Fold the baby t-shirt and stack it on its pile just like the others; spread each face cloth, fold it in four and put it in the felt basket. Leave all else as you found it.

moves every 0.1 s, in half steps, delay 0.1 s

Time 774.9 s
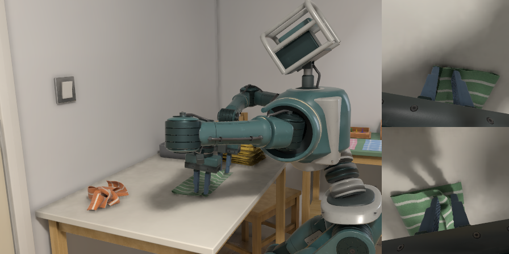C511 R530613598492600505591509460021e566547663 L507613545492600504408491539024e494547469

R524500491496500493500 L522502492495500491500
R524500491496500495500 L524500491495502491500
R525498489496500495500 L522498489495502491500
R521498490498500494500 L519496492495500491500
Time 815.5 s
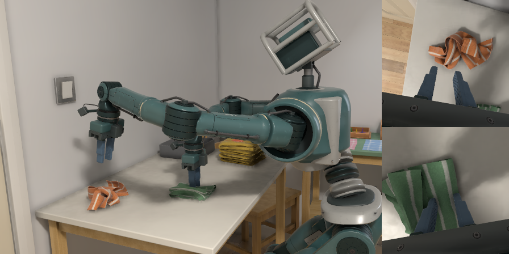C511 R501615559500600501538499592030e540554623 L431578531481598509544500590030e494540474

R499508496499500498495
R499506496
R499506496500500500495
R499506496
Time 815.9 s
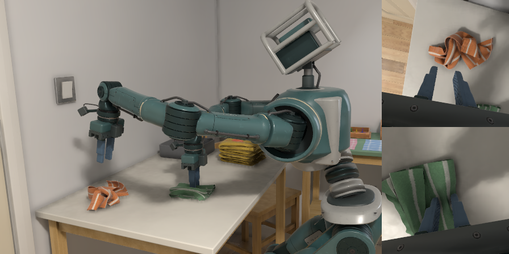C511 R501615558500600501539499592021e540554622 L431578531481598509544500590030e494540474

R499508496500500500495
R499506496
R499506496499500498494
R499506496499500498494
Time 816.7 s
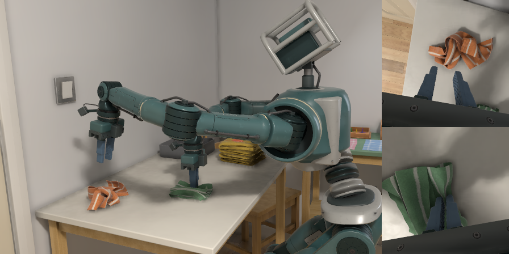C511 R501615557500600501539499592006e540554621 L431578531481598509544500590030e494540474

hold
hold
hold
R497488497
R495468494499500498500
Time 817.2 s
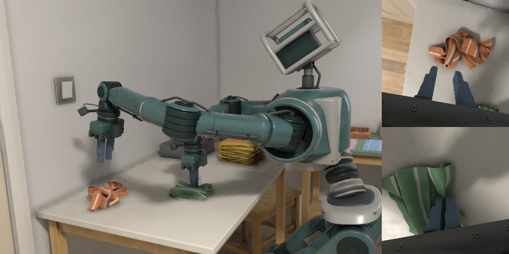C511 R501615557500600501539499592005e540554621 L431578531481598509544500590030e494540474

R495454494
R498450494
R497446497498502501500
R496444498
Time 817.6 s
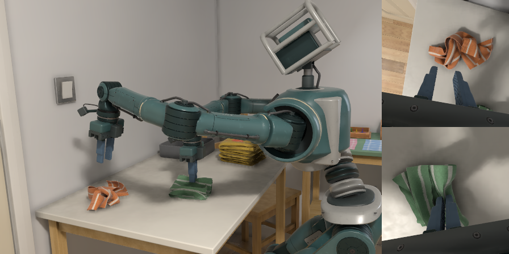C511 R500606556500600500539499592004e540550620 L431578531482598509544500590030e494540474

R494440505500506500500
R495434510501512502500
R493430516500514503500
R490428522500514503500
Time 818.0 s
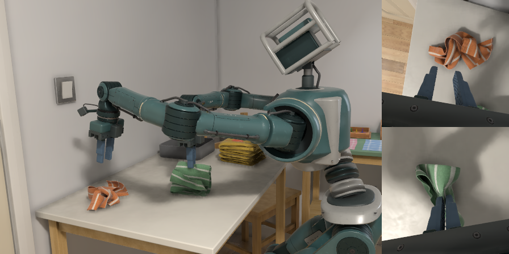C511 R499593557499600500543500590004e540543620 L431578531482598509544500590030e494540474

R485432526501516502500
R485438529501516502500
R487452532501516504500
R487466534501518504500
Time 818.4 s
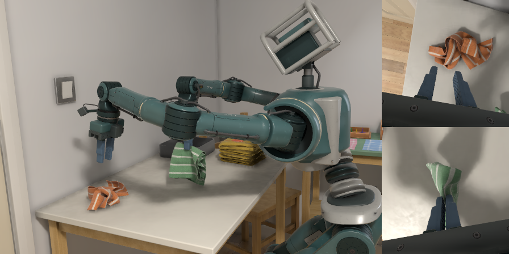C511 R496578562498600501553500585004e542535621 L431578531482598509544500590030e494540474

R488476542500522506500
R486478548501524507500
R487480558501526507500
R488482563501526507500
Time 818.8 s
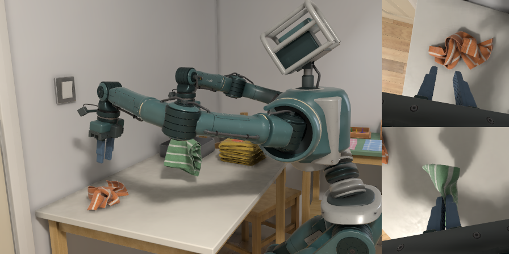C511 R493572571494600502565503576004e545532627 L431578531482598509544500590030e494540474

R487484571499526508500
R488486578499526508500
R487486584499528508500
R488488586501528507500
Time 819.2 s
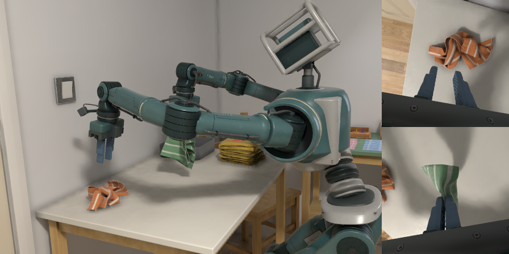C511 R491568586488599503579507561004e549531637 L431578531482598509544500590030e494540474

R490490587501526507500
R490490590501526507500
R490492590502528509500
R488494588502528509500
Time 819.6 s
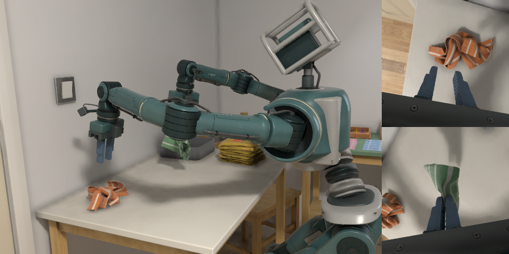C511 R488566605483598506589512545004e555530647 L431578531482598509544500590030e494540474

R490496584499526508500
R490498584499526508500
R490500581498526510500
R491502576498524510500
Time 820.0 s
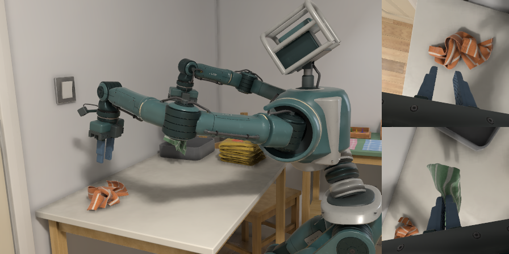C511 R486565624479597510595518526004e561531655 L431578531482598509544500590030e494540474

R492502575496524511500
R492500575495524510500
R492500575495524510500
R492500572496522511500
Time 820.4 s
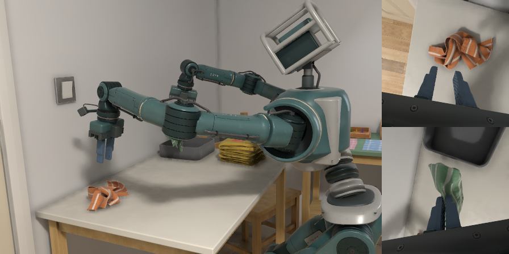C511 R484565641474596511596526508004e567533661 L431578531482598509544500590030e494540474

R494502570498522510500
R494502570496522508500
R494502568496520508500
R494502565495520510500
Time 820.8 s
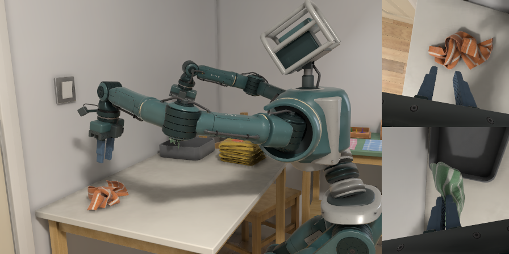C511 R483566656469594514594532491004e571535665 L431578531482598509544500590030e494540474

R495502562496520508500
R495504562498518510500
R495504559496518508500
R496504558496518508500
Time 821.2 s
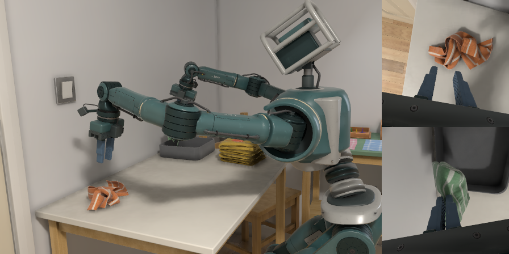C511 R482566672464592516589539475004e574537667 L431578531482598509544500590030e494540474

R498504554498516507500
R497504552498516507500
R496504548498514507500
R496504542500512506500
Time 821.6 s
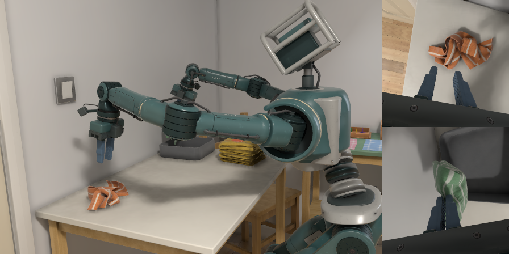C511 R481567682462591518584542465004e575538668 L431578531482598509544500590030e494540474

R499504527500508503500
hold
hold
hold
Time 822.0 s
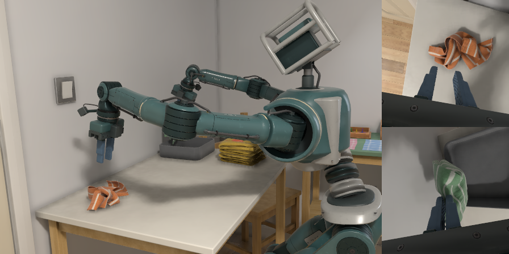C511 R481568688461590520581544460004e575539668 L431578531482598509544500590030e494540474

hold
hold
hold
hold
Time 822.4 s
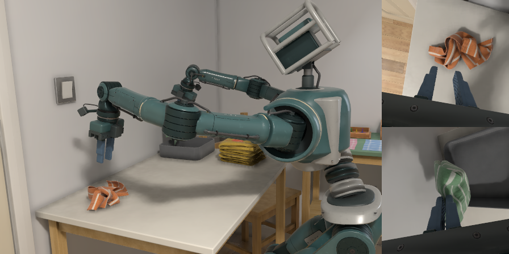C511 R481568688461590520581544460004e575539668 L431578531482598509544500590030e494540474

hold
hold
hold
hold
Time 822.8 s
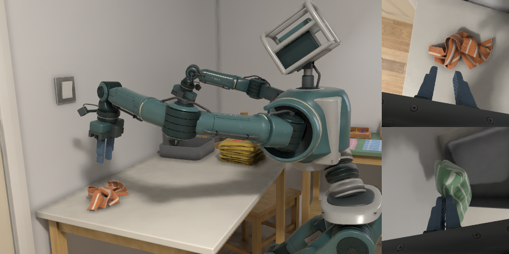C511 R481568688461590520581544460004e575539668 L431578531482598509544500590030e494540474

hold
hold
hold
hold
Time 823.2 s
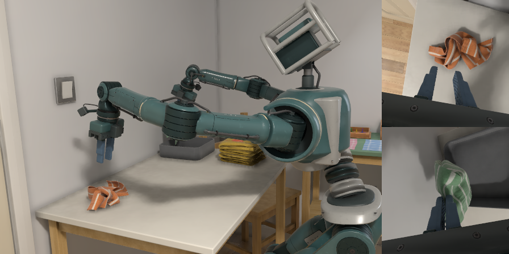C511 R481568688461590520581544460004e575539668 L431578531482598509544500590030e494540474

hold
hold
hold
hold
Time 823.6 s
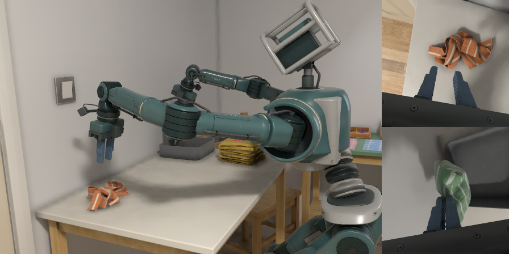C511 R481568688461590520581544460004e575539668 L431578531482598509544500590030e494540474

hold
hold
hold
R496508501498500501500
R490518501
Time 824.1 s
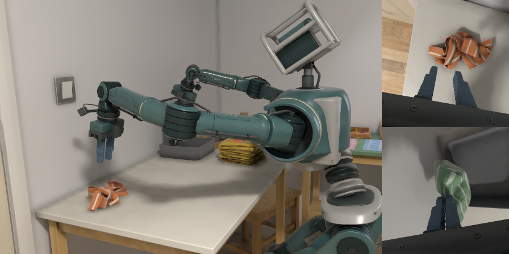C511 R481568688461590520581544460004e575539668 L431578531482598509544500590030e494540474

R488524502500502503500
R490524501503502503500
R493526501
R493528501500500503500
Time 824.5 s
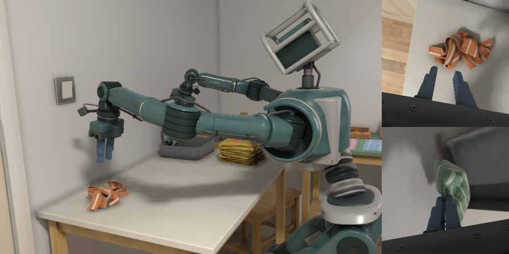C511 R479574688459589520580545460004e574542669 L431578531482598509544500590030e494540474

R496530501500500503500
R498532501
R500534500
R502534499
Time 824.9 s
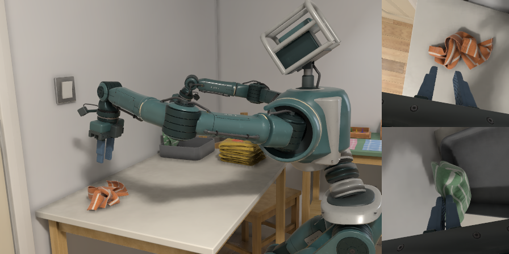C511 R478580688458589520579546460004e575544669 L431578531482598509544500590030e494540474

R503536497
R503534497
R504530499
R507526496497500497500
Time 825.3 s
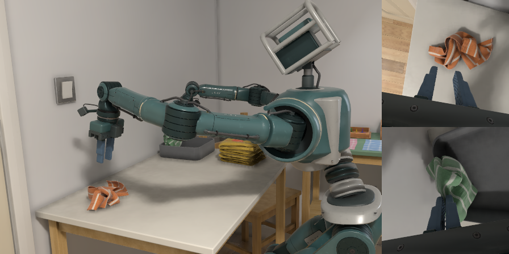C511 R478587688458589520579546460004e576548671 L431578531482598509544500590030e494540474

R515520493498500494500
R522518489496500493500
R530516485496500493500
R533516483495500491500
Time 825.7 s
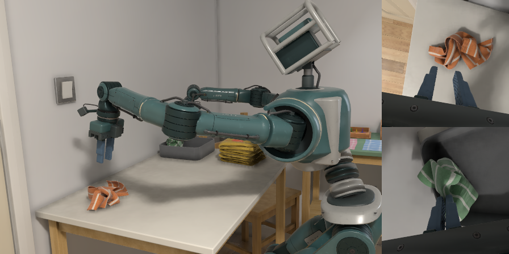C511 R482592686462591519581542459004e578550672 L431578531482598509544500590030e494540474

R535516483495500491500
R535516483495500491500
R534518484496500493500e519498510
R531518484495500491500
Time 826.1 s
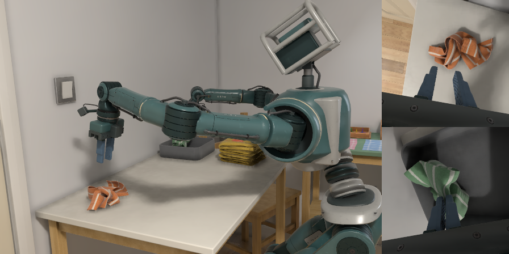C511 R490595682468593516583536458004e582550674 L431578531482598509544500590030e494540474

R527518485494502490500
R525520487494500490500
R524522488494500490500
R524522488495500488500
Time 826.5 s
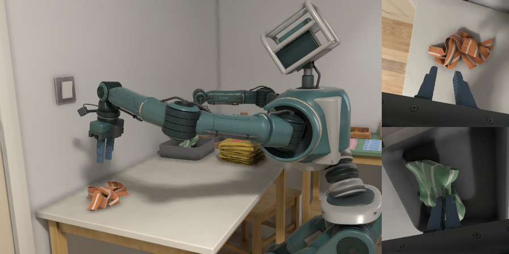C511 R495599679474596512586529457004e585551675 L431578531482598509544500590030e494540474

R524522488497500490500
R522520489495500491500
R521520490494500490500
R518518490494500490500
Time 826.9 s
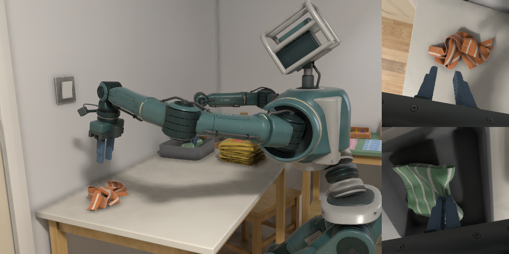C511 R500604677481598509587520456004e586552676 L431578531482598509544500590030e494540474

R516518491495500491500
R515516493496500493500
R513516494496500493500
R513514494496500493500
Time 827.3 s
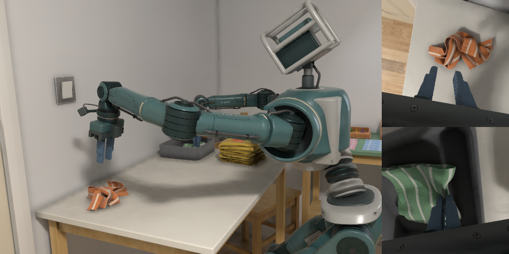C511 R504608675488599505589513456004e586553676 L431578531482598509544500590030e494540474

R507508496498500494500
hold
hold
R500500500
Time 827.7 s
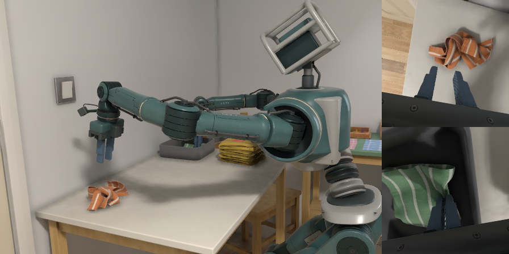C511 R505609674491600504589510455004e586554676 L431578531482598509544500590030e494540474

R500502500
R500508500500500497500
R500510500499500496510
R500506500499500496504
R500502500499500496508
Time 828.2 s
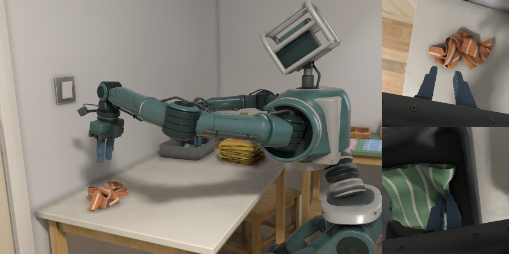C511 R505610674493600504589508455011e585554675 L431578531482598509544500590030e494540474

hold
R500500500499500498514
hold
R502498499499500498504
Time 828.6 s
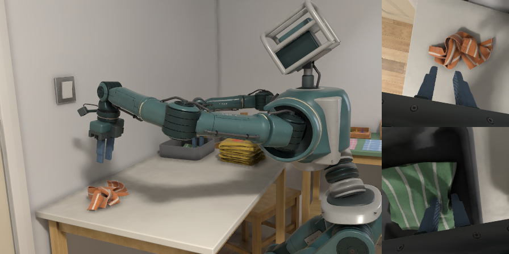C511 R505611675495600503589506455022e584554675 L431578531482598509544500590030e494540474

R502494499
R502484499
R502472499499500498500
R502460499
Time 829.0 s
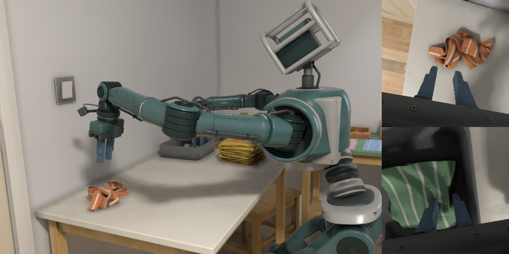C511 R506608674495600502589505455026e584554675 L431578531482598509544500590030e494540474

R503454497500500497500
R504452492
R501452486500498500500
R502450477
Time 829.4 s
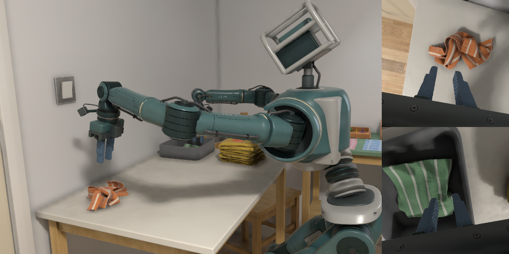C511 R506598673497600502589504456026e583550675 L431578531482598509544500590030e494540474

R501450470500498500500
R500448463500496500503
R501446457
R502456462
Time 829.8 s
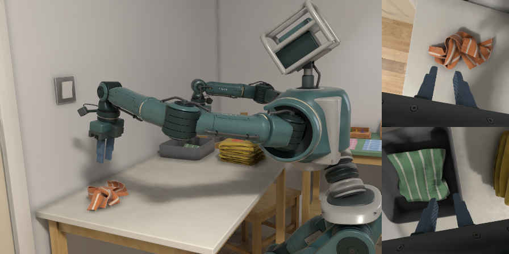C511 R506587666496600502591504458029e583546674 L431578531482598509544500590030e494540474

R500478479
R499496496499498498500
hold
R501500502500500500500
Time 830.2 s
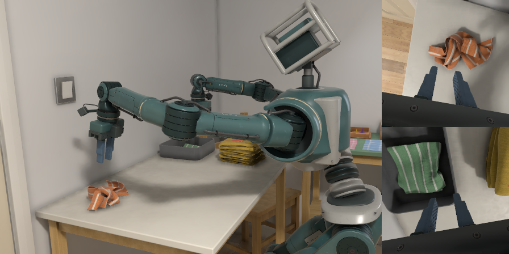C511 R506583662497600502591504459029e581543673 L431578531482598509544500590030e494540474

hold
hold
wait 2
B500503500
B500508500
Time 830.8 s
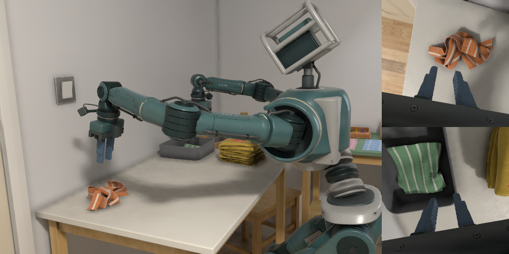C511 R506583662497600502591504458029e582543673 L431578531482598509544500590030e494540474

R499500498 B500515500
B500522499
B500528499
B500531499
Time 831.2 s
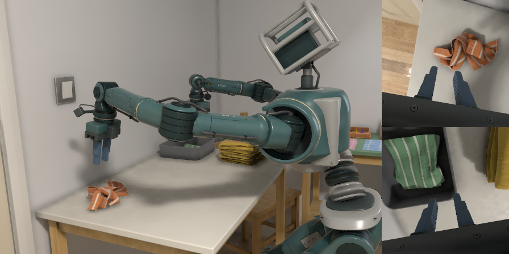C511 R504583657497600502591504458029e579543668 L428578526481598509544500590030e491540469

B501533500
B501534500
B501534499
B500532499
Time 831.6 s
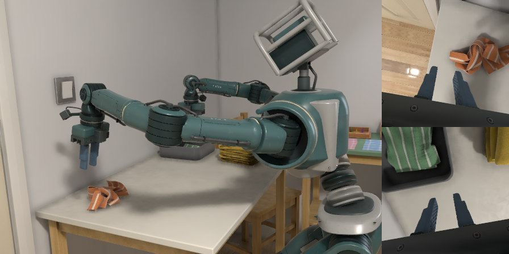C511 R498583645497600502591504458029e573543655 L422578514482598509545500590030e484540457

B500529500
B500524500
B500520499
B500513499
